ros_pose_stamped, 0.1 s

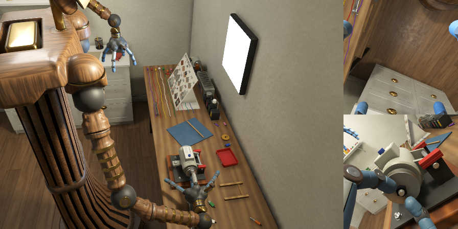R 534 -309 928, 19 98 1, 8 -1 -100, 25, tips 0 -22 163, 146 0 157, 0 23 163, -143 0 160. L 329 529 1216, 0 0 -100, -49 -87 0, 195, tips 0 110 179, 110 0 179, 0 -110 179, -110 0 179. Base. Camera 76 -1170 2166, 27 72 -64, 94 -34 2
right_pose: {position: {x: 0.5340, y: -0.3086, z: 0.9279}, orientation: {x: -0.703, y: 0.042, z: -0.096, w: 0.703}}
right_gripper: {position: 0.0253}
right_thumb: {thumb_x: 0.0000, thumb_y: -0.0223, thumb_z: 0.1629}
right_index: {index_x: 0.1459, index_y: 0.0002, index_z: 0.1574}
right_middle: {middle_x: 0.0000, middle_y: 0.0226, middle_z: 0.1628}
right_ring: {ring_x: -0.1433, ring_y: 0.0000, ring_z: 0.1600}
left_pose: {position: {x: 0.3288, y: 0.5286, z: 1.2156}, orientation: {x: 0.968, y: -0.251, z: 0.000, w: 0.002}}
left_gripper: {position: 0.1954}
left_thumb: {thumb_x: 0.0000, thumb_y: 0.1097, thumb_z: 0.1788}
left_index: {index_x: 0.1098, index_y: 0.0000, index_z: 0.1788}
left_middle: {middle_x: 0.0000, middle_y: -0.1098, middle_z: 0.1788}
left_ring: {ring_x: -0.1098, ring_y: 0.0000, ring_z: 0.1788}
base: {forward: 0.0000, left: 0.0000, turn_left: 0.000}

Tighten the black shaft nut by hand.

right_pose: {position: {x: 0.5346, y: -0.3082, z: 0.9278}, orientation: {x: -0.703, y: 0.034, z: -0.104, w: 0.702}}
right_thumb: {thumb_x: 0.0000, thumb_y: -0.0216, thumb_z: 0.1622}
right_middle: {middle_x: 0.0000, middle_y: 0.0228, middle_z: 0.1627}
right_ring: {ring_x: -0.1473, ring_y: 0.0000, ring_z: 0.1561}
left_pose: {position: {x: 0.3287, y: 0.5287, z: 1.2155}, orientation: {x: 0.968, y: -0.251, z: 0.000, w: 0.002}}
